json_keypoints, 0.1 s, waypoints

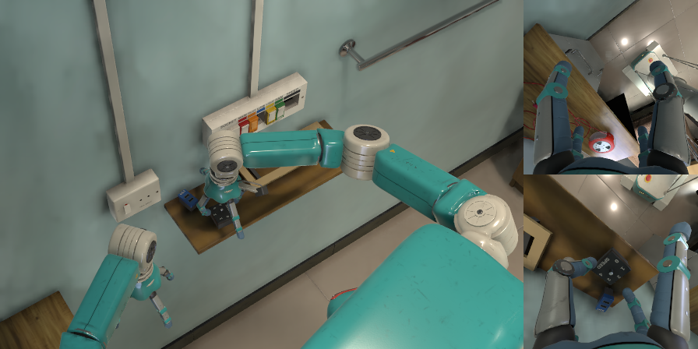R 546 -118 59, 5 -1 -100, 31 95 0, 56, tips 0 -35 124, 92 0 112, 0 34 123, -96 0 109. L 477 175 109, 0 0 -100, 0 -100 0, 126, tips 0 73 123, 73 0 123, 0 -73 123, -73 0 123. Base. Camera -76 517 1431, 37 -45 -81, -73 -68 5
{"right": {"points": [540.3, -117.1, 178.8, 534.6, -154.5, 58.8, 557.9, -82.5, 59.1], "thumb": [0.0, -34.6, 123.5], "index": [92.1, 0.0, 112.1], "middle": [0.0, 34.4, 123.1], "ring": [-96.1, 0.0, 108.5]}, "left": {"points": [477.0, 174.9, 229.1, 476.8, 101.8, 109.1, 476.8, 247.9, 109.0], "thumb": [0.0, 72.7, 123.1], "index": [72.8, 0.0, 123.1], "middle": [0.0, -72.8, 123.1], "ring": [-72.8, 0.0, 123.1]}, "base": [0.0, 0.0, 0.000]}

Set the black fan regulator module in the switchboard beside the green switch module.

{"right": {"points": [540.1, -117.3, 178.9, 535.0, -155.2, 59.0, 558.2, -82.6, 59.3], "thumb": [0.0, -33.2, 122.4], "index": [96.0, 0.0, 108.2], "middle": [0.0, 35.8, 123.9], "ring": [-96.2, 0.0, 108.5]}, "left": {"points": [476.1, 174.8, 229.4, 476.0, 101.8, 109.4, 476.0, 247.9, 109.4]}, "base": [0.0, 0.0, 0.001]}
